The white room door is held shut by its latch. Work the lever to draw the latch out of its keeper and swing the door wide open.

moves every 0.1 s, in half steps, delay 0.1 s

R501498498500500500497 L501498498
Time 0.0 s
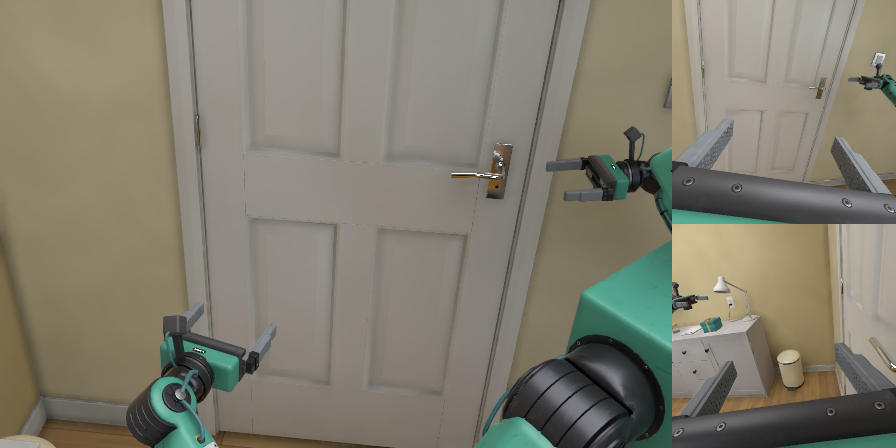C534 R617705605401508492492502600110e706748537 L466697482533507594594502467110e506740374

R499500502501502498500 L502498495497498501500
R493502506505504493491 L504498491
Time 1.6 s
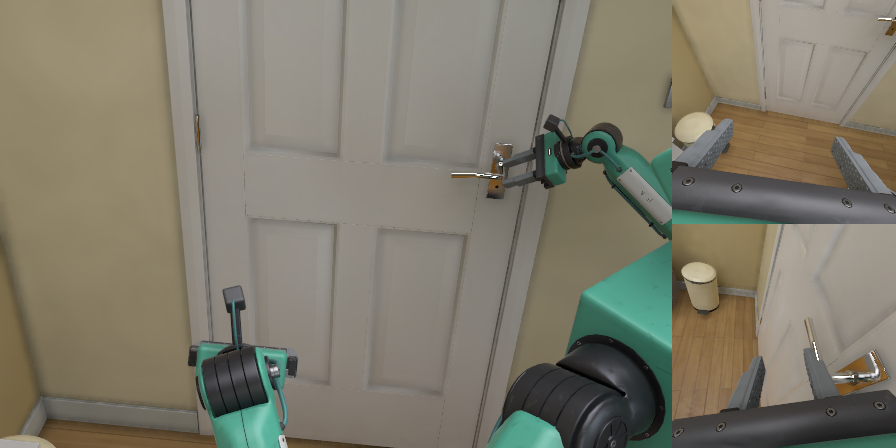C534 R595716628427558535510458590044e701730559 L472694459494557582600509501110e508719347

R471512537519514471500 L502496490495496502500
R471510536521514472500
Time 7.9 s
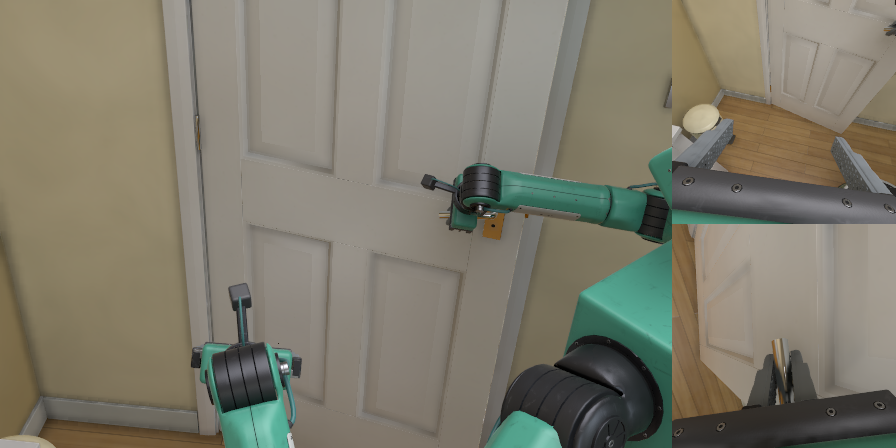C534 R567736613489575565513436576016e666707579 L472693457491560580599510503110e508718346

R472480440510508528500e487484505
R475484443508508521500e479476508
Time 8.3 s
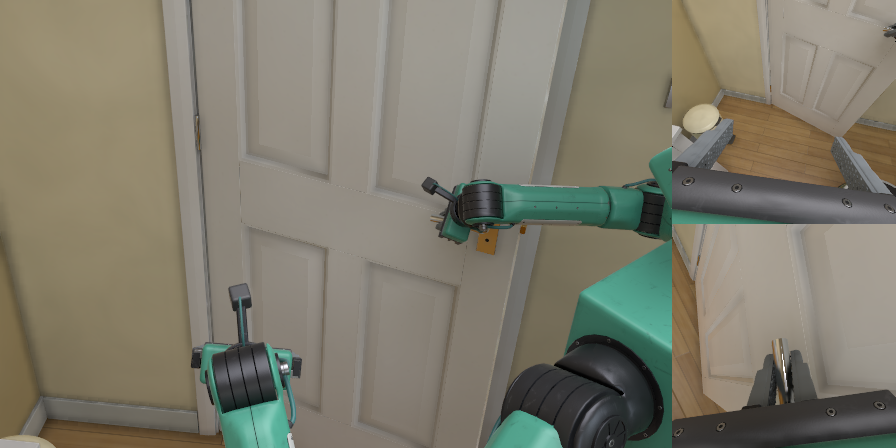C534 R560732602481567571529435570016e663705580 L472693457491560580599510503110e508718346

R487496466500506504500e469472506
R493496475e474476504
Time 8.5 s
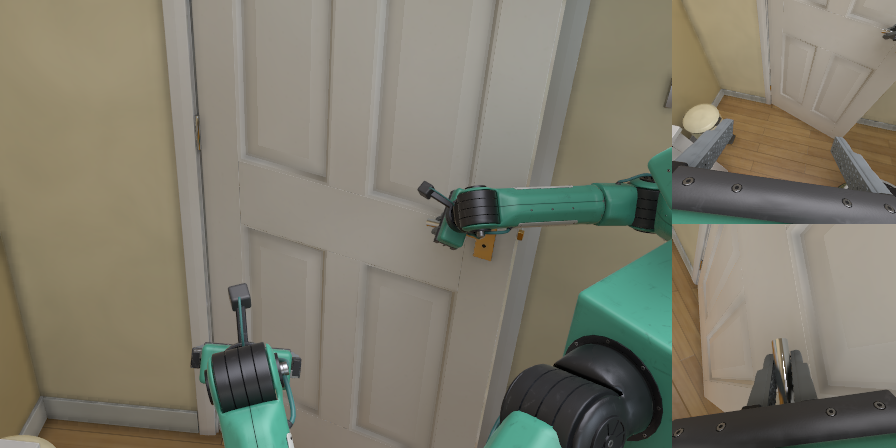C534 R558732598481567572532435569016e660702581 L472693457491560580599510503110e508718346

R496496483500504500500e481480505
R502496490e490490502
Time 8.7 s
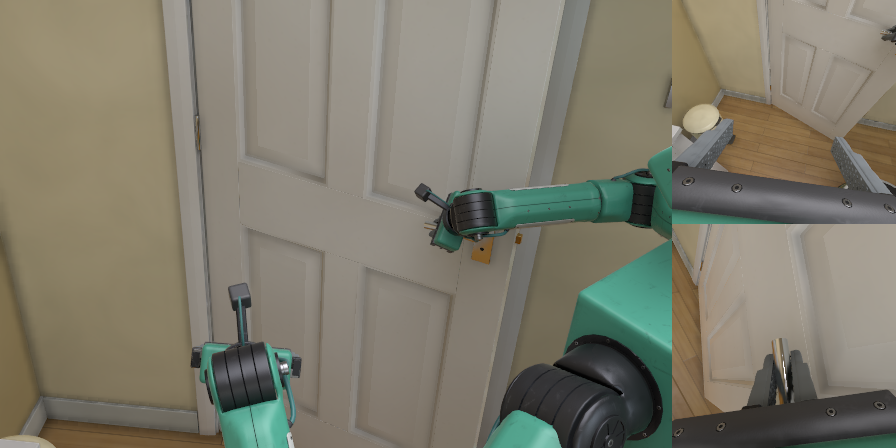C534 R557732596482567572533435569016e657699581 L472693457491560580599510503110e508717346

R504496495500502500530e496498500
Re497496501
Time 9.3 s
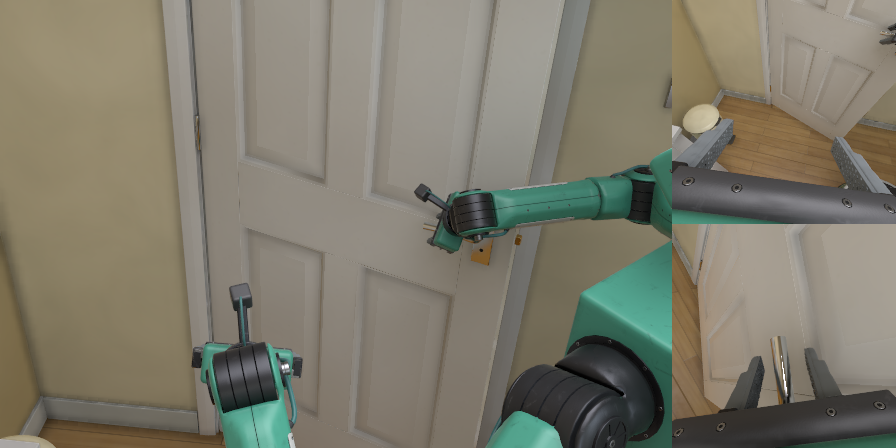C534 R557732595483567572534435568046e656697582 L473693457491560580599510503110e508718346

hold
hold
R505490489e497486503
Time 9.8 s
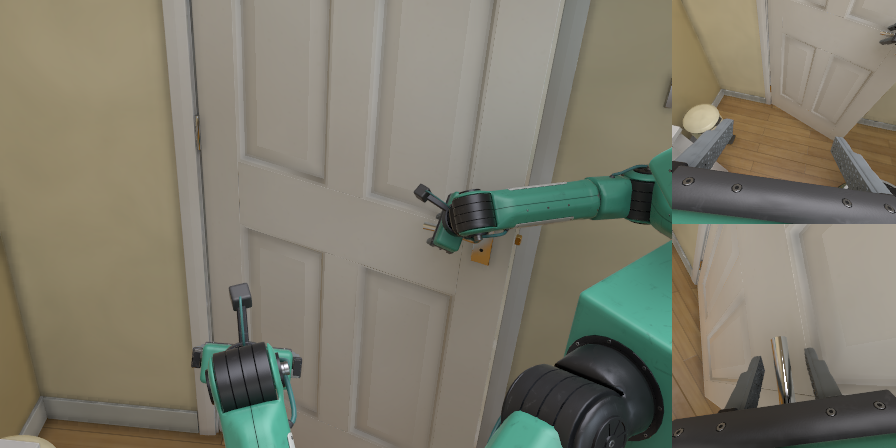C534 R557732594483567572534435568046e655697582 L473693457491560580599510503110e508717346

R540464454489494504503e533450514
R561460446482490507500e563470510
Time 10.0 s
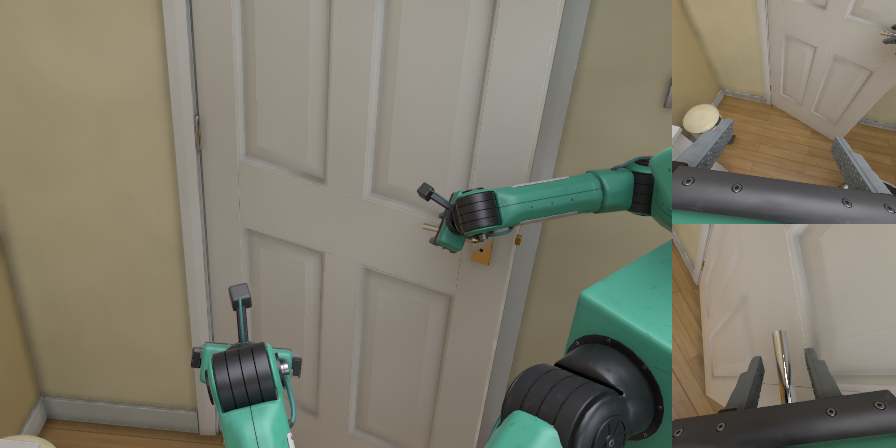C534 R559729591482567572533436569046e656691584 L472693457491560580599510503110e508718346

R577460438476488511509e589484506
R585462435473486512500e602488501
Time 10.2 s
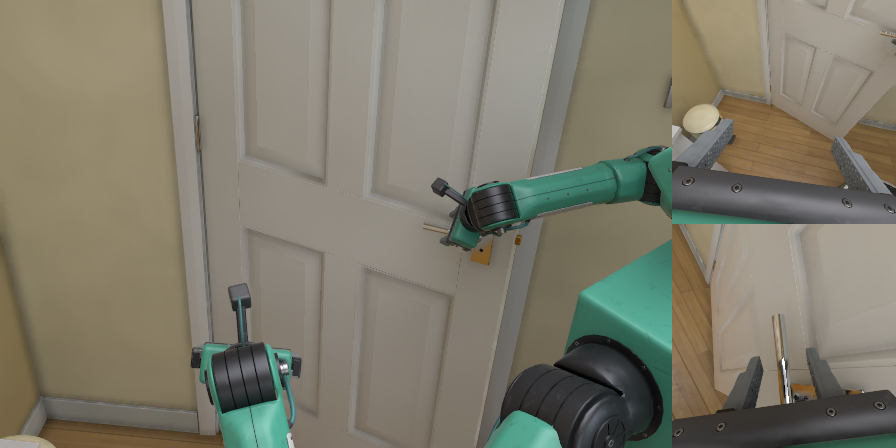C534 R564725586478571567533441574049e662688585 L472693457492560580599510503110e508717346

R586460433471484511510e603484495
R588460438470484513500e615480487
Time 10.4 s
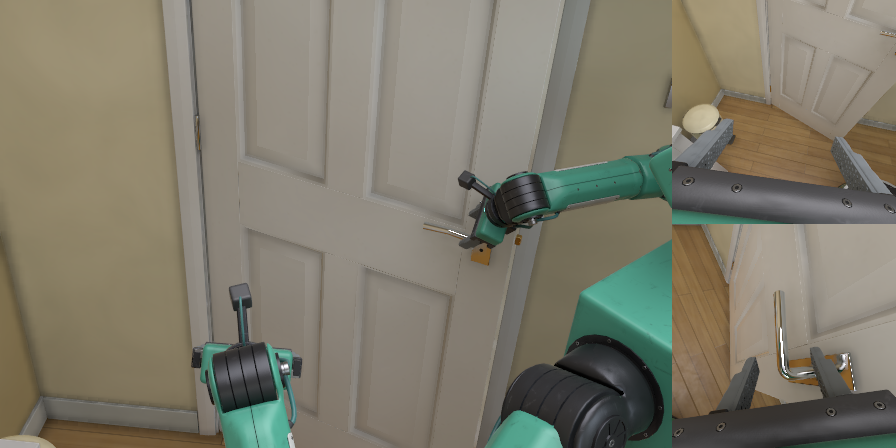C534 R573721579471576559531450580058e673686585 L473693457491560580599510503110e508717346

R591460450469484515500
R596460474468484514500
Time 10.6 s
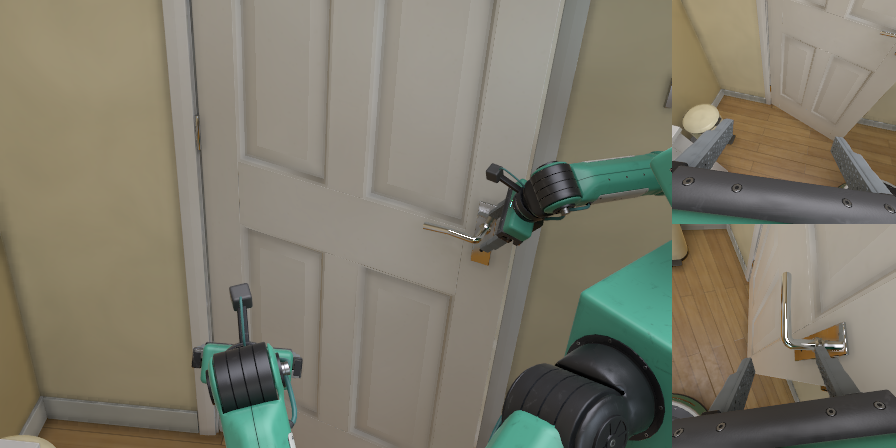C534 R581717572465580549528460587068e685684584 L473693457491560580599510503110e508718346

R598460501470482513500
R590464533474482515500
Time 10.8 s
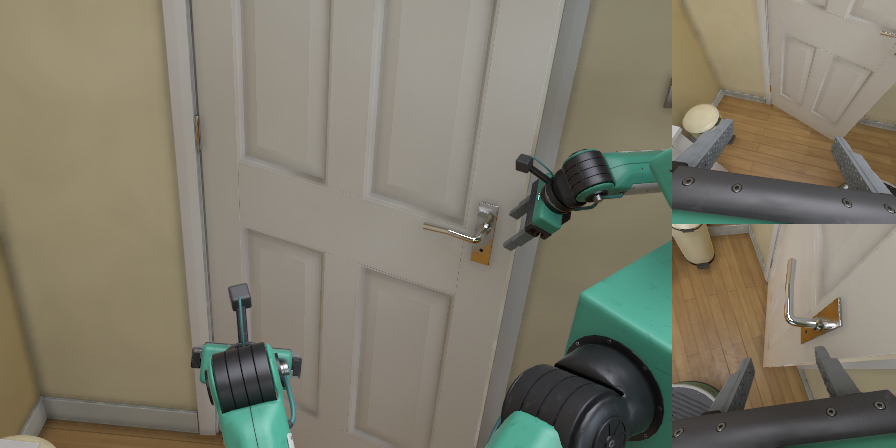C534 R591713569458583537525471592068e700681580 L472693457492560580599510503110e508718346

R579470559476484516503
R562474582480486515500
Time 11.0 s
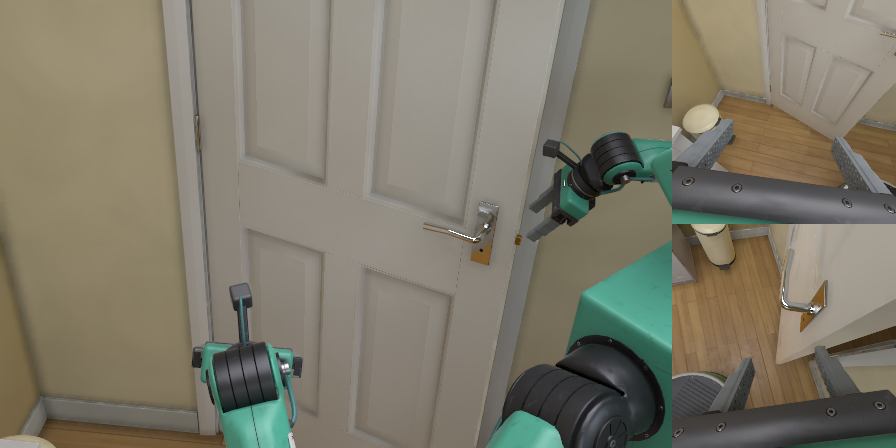C534 R601709572452584526520481596068e717678573 L473693457491559580599511503110e508718346

R546476594482486516500
R528482602484486517500
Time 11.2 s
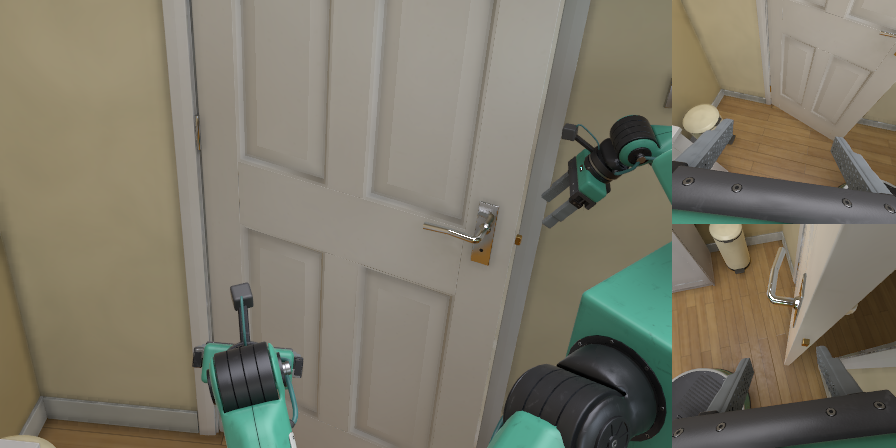C534 R607706580446583517516490598071e728675566 L473693457491559580599511503110e508717346

R512484603484486517500
R490486603486486516500
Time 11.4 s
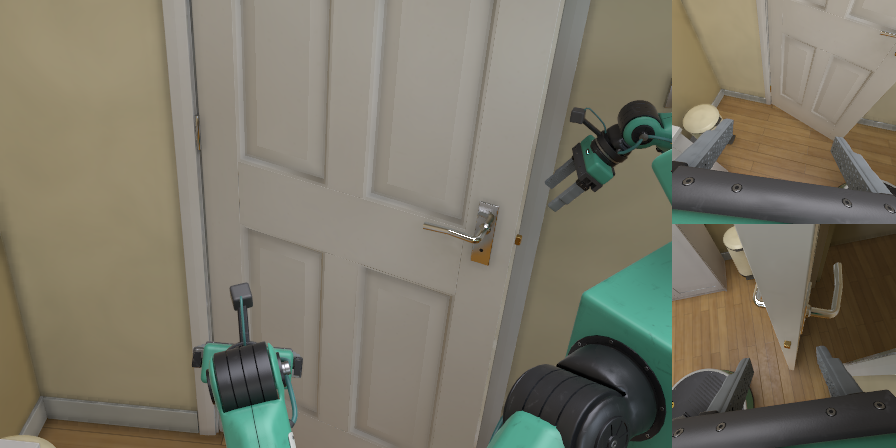C534 R610704591441580509511497599071e732674563 L473693457491560580599511503110e508717346

R468484597486486516500
R445484581486488516500e428520549
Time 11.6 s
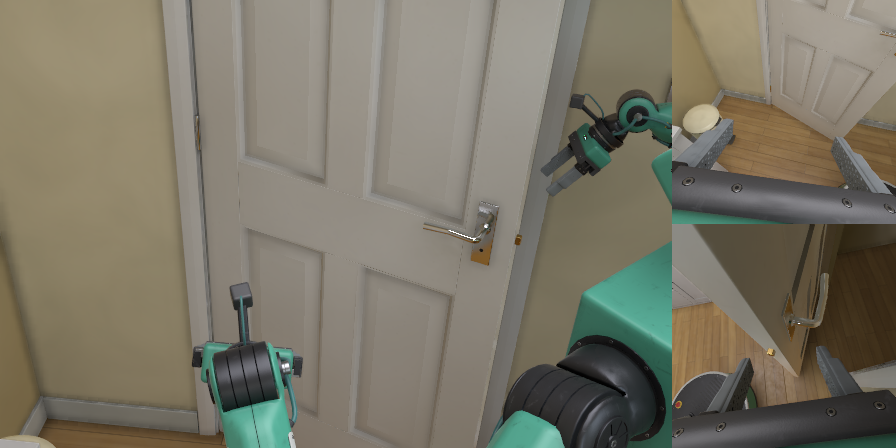C534 R610703602436577502506503600071e730676565 L473693457491560580599511503110e508717346

R432486562489488515500e422518549
R435486535493492512500
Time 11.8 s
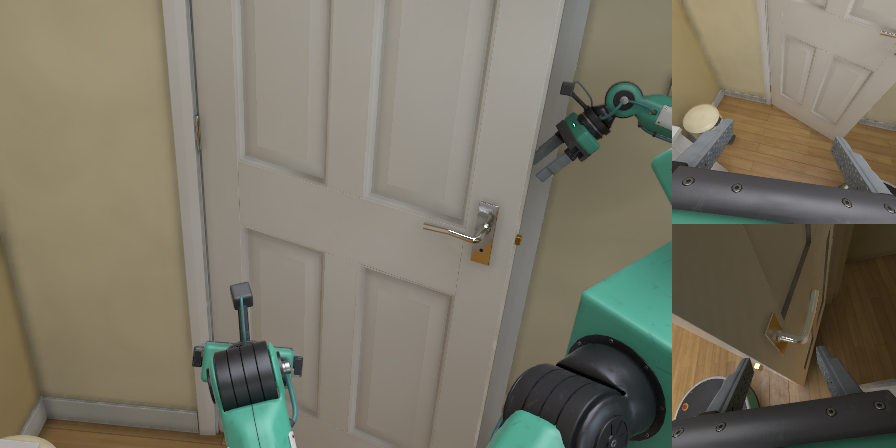C534 R605702611432573494501509600071e722678570 L473693458491560580599511503110e508717346

R448490510494494508500
R467492490
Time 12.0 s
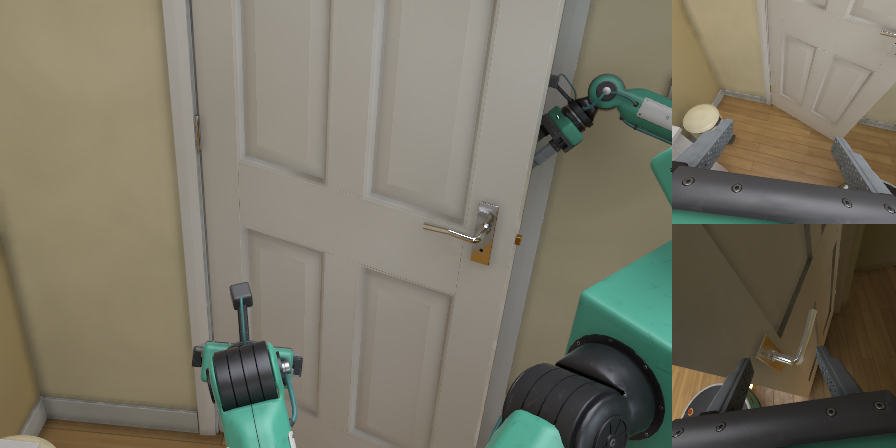C534 R597701616429569489497512599071e715680574 L473693458491560580599511503110e508717346

R482496477
R488498468
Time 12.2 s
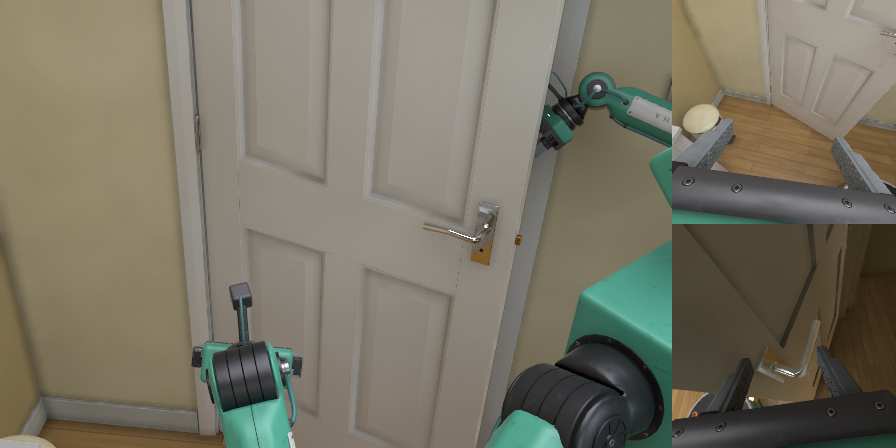C534 R593700615428568487496514599071e712681576 L473693457491560580599510503110e508718346

R486500463
R481500453500498500500
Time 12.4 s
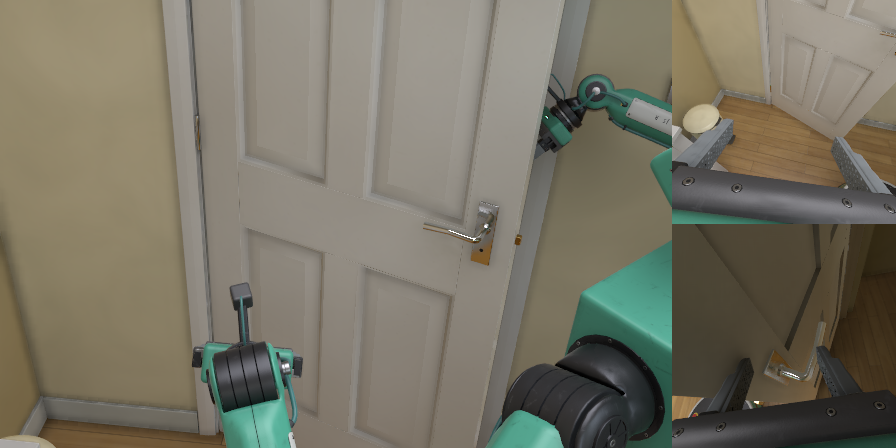C534 R592700612428568488496513599071e712681575 L473693457491560580599511503110e508718346

R473500436500494500500
R468500423502494501500
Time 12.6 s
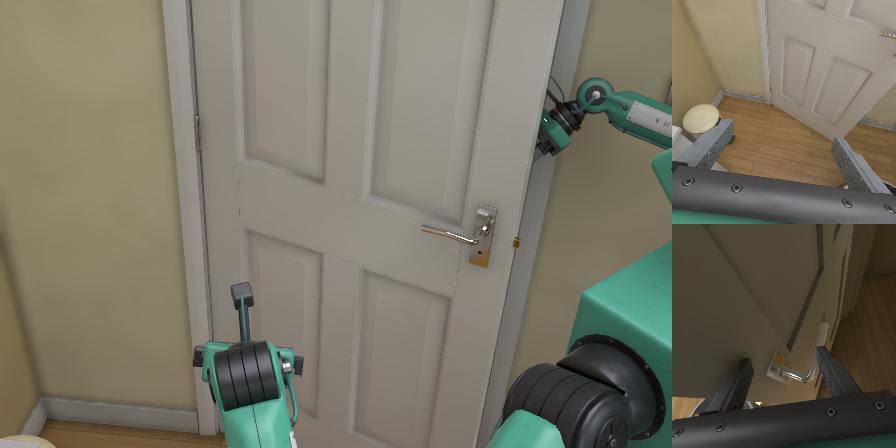C534 R590700608428568488496513599070e712681575 L473693457491560580599511503110e508718346

R462498412502494501500
R457498405501492503500
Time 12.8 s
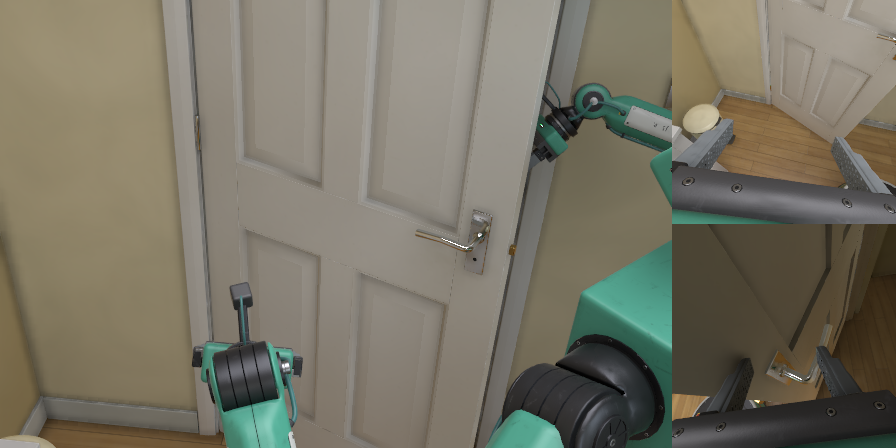C534 R587700601428568487494513599070e712681576 L473693457491560580599511503110e508718346

R452498400501492503500
R447500401502494501500e462502516
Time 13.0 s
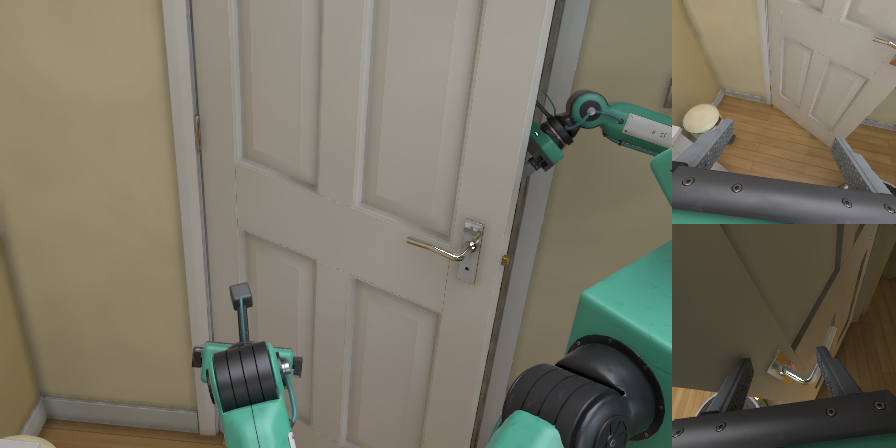C534 R582700591428567485491512599071e710682576 L473693457491560580599511503110e508718346

R443498401502494501500e452500520
R439498404501494503500e440500522
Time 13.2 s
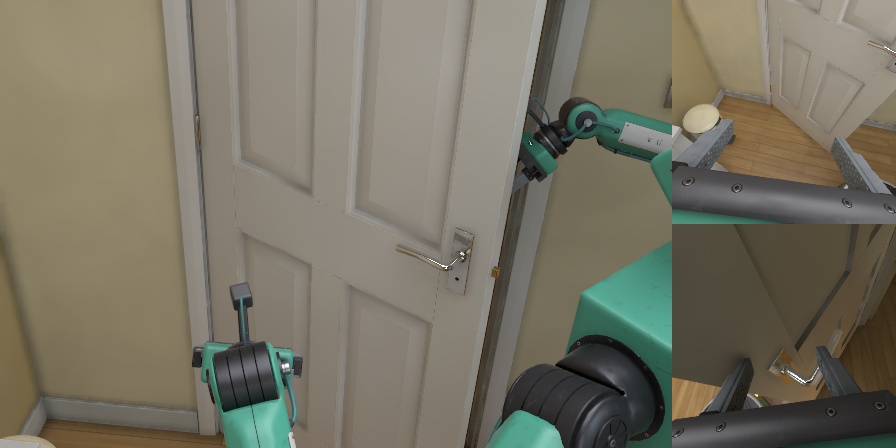C534 R577700581428567484489512599071e707682578 L473693457491560580599511503110e508717346

R436498407501494503500
R434498410501494503500
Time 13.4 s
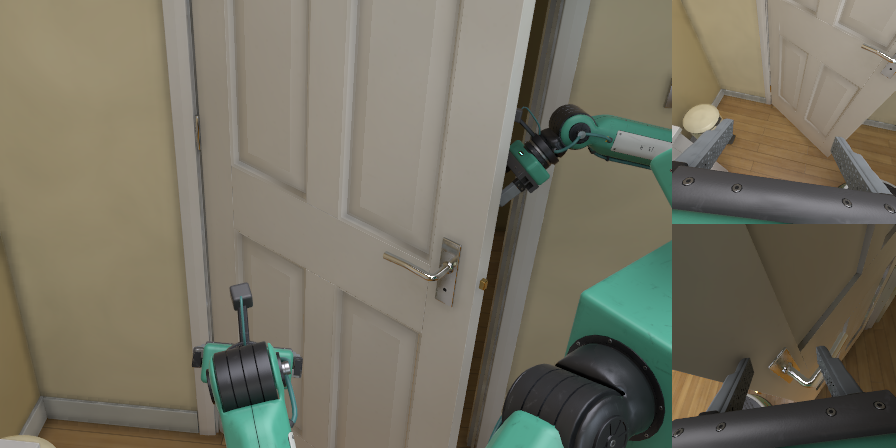C534 R570700571428567483487511598071e701682580 L473693457491560580599510503110e508718346

R432498411503494503500
R428498414503496503500
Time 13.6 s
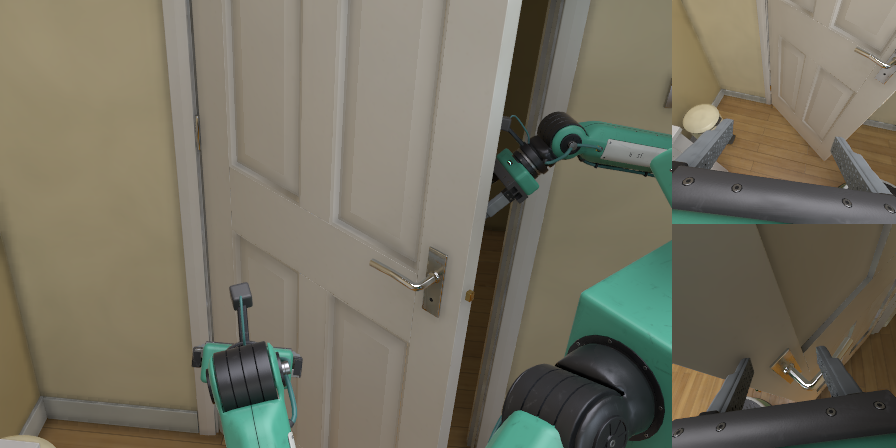C534 R563700561428567481484511598071e693683582 L473693457491560580599511503110e508717346

R428498416501496503500
R424498419501494503500
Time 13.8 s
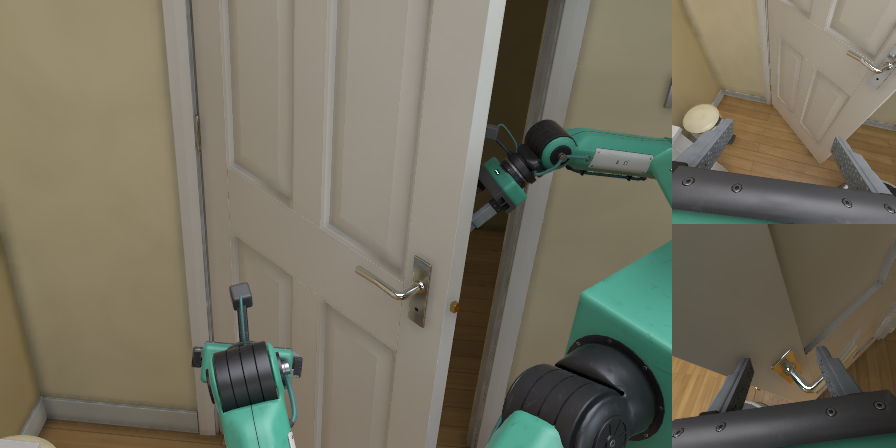C534 R555700553427566481483509598071e684683584 L473693457491560580599511503110e508717346

R421498422503494503500e391502505
R419498425502496505500e392500498
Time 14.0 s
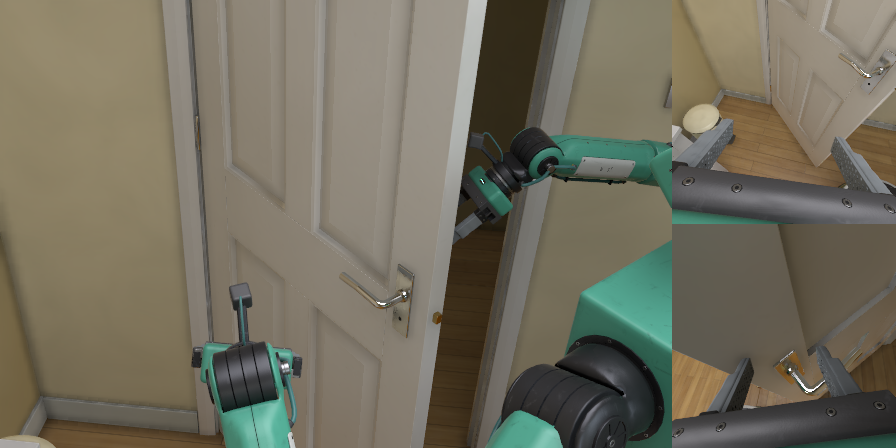C534 R547700544427566480481509598070e673684585 L473693457491560580599511503110e508717346

R416498426502496505500
R415498430502496505500
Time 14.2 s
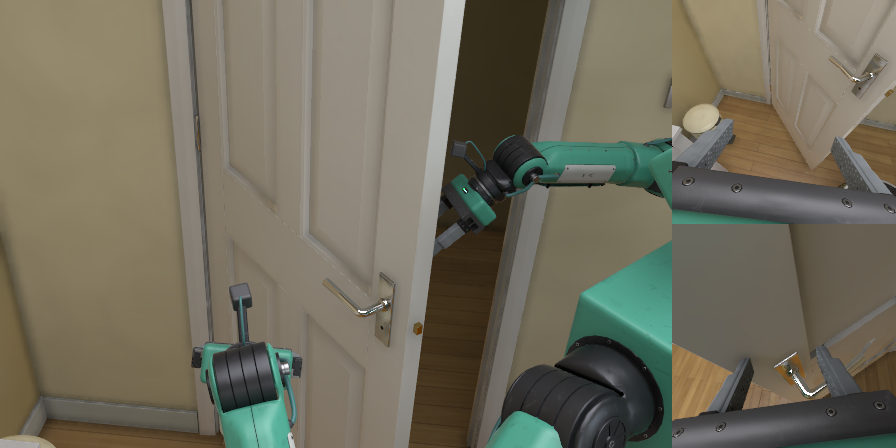C534 R539700536427565479479507598071e662684585 L473693457491560580599510503110e508718346

R413498434502496505500
R410498437501496507500
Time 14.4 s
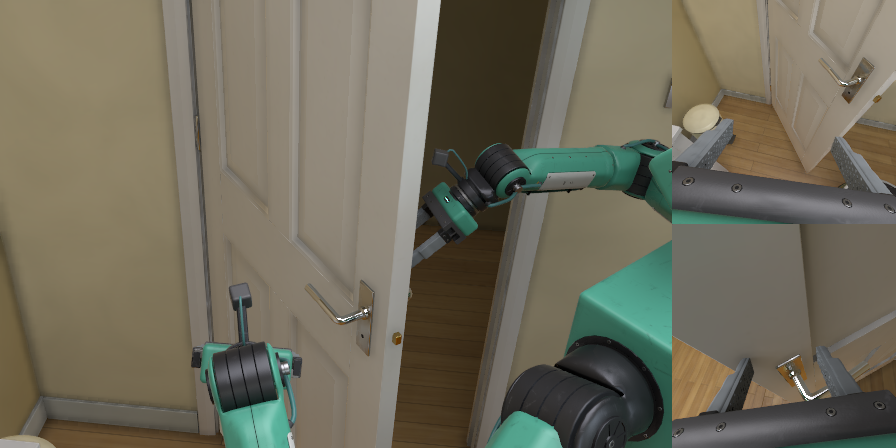C534 R529700529426564479478506597071e650685584 L472693457491560580599510503110e508718346

R408498440501496507500
R407498444501496507500e401504461
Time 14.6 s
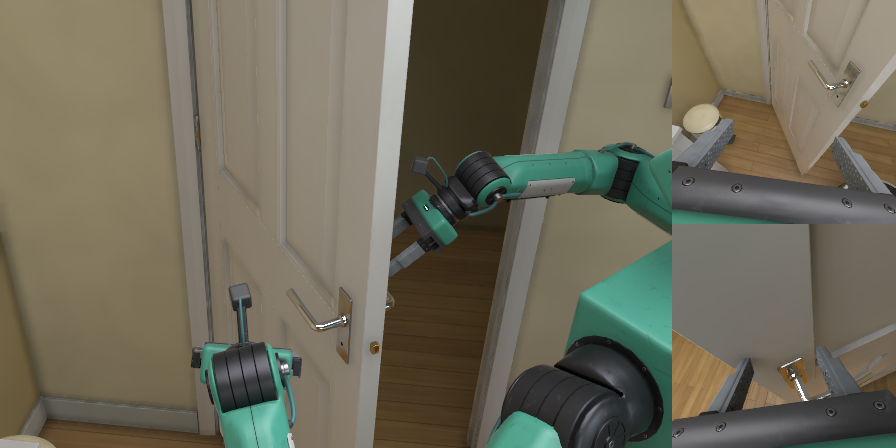C534 R520700522425562478476505597071e639686581 L472693457491560580599510503110e508718346

R405498448501496507500e407496459
R403498451500498509500
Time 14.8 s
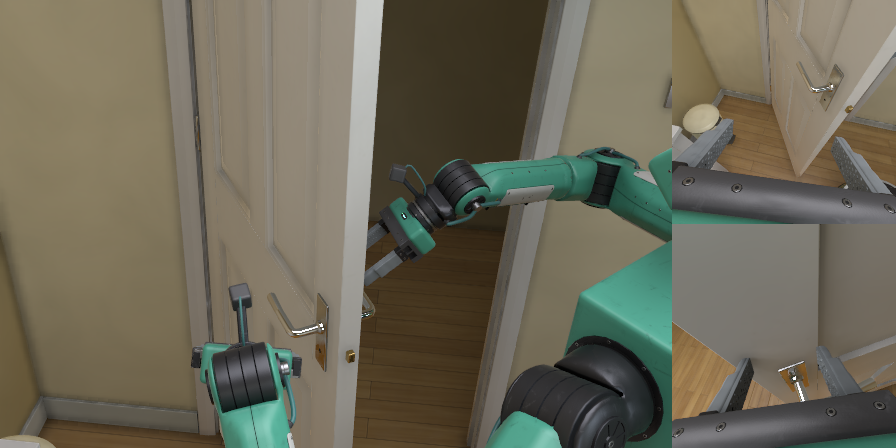C534 R509700516424561477474504597071e628686577 L472693457491560580599510503110e508717346

R403498453500498509500
R400496459501496512500
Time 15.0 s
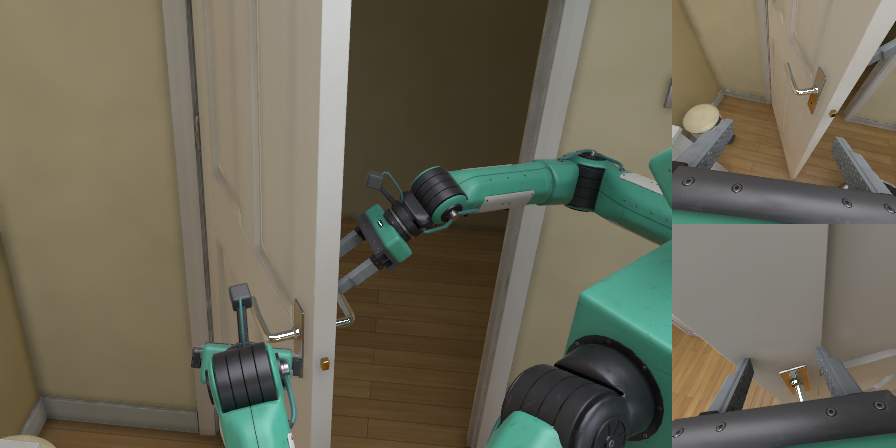C534 R499700511423559476473503596071e619686572 L473693457491560580599510503110e508717346

R399496462501496512500
R401498466499496513500
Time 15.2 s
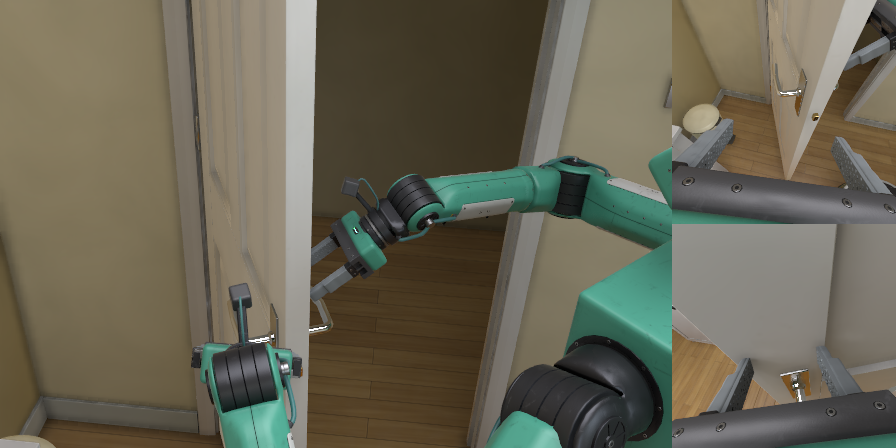C534 R488700506421557475471502596071e610687566 L472693457491560580599510503110e508717346

R403498468499496513500
R406498474501496513500
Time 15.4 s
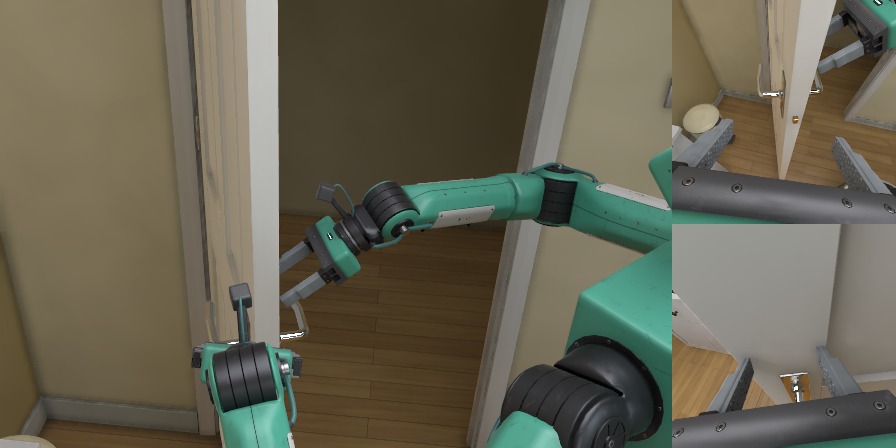C534 R478700502420553474470501595071e602687560 L473693457491560580599510503110e508717346

R413496479500496515500
R419498484498496514500
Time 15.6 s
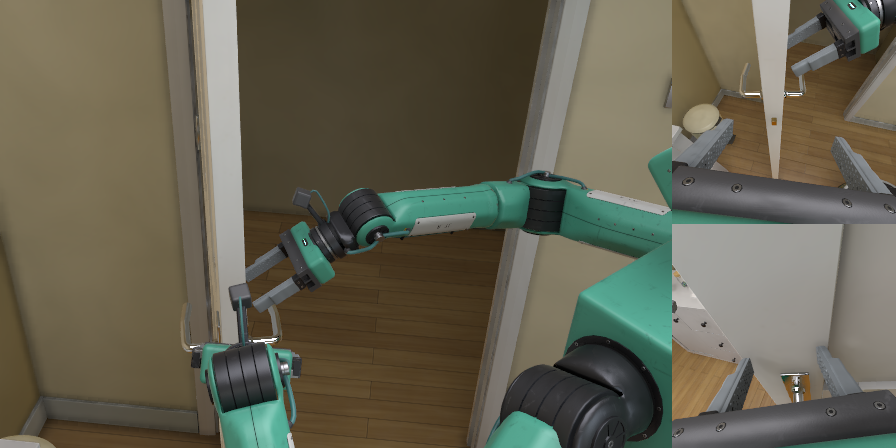C534 R467700498418550472468500595071e596688553 L472693457491560580599510503110e508717346

R423498486498496514500
R428496490498498514500
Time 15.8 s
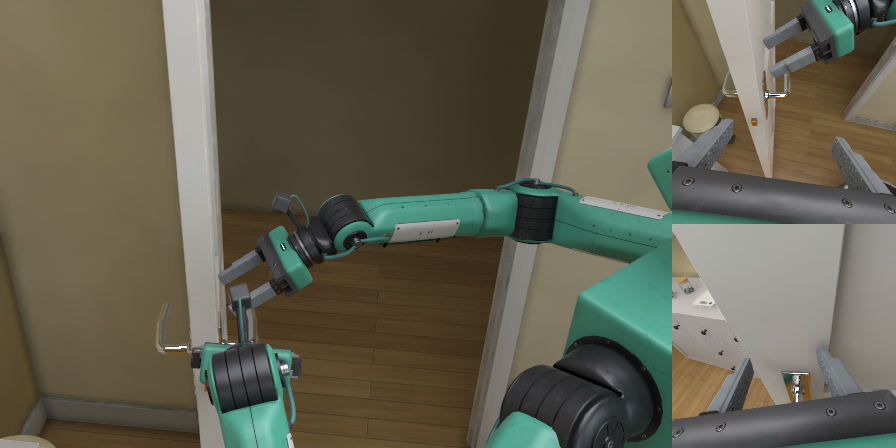C534 R458700496416546471466499594071e590688547 L472693457491560580599510503110e508717346

R433496493499498513500
R447498496498498510500
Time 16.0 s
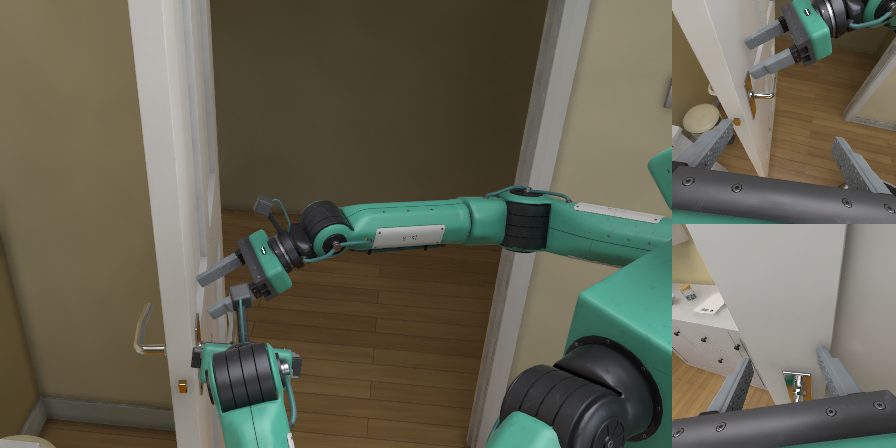C534 R450700495414542469465498594071e586688541 L472693457491560580599510503110e508717346

R466498498499498508500
R486498503
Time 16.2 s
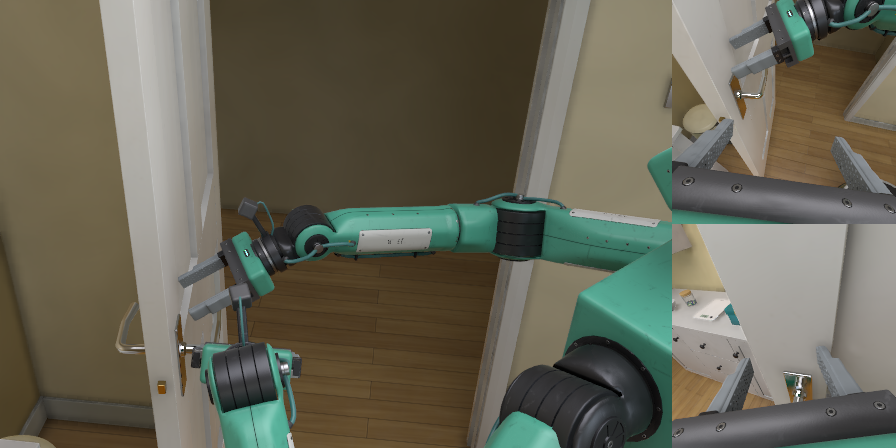C534 R444700493413539468464497593071e582688534 L472693457491560580599510503110e508717346

hold
hold
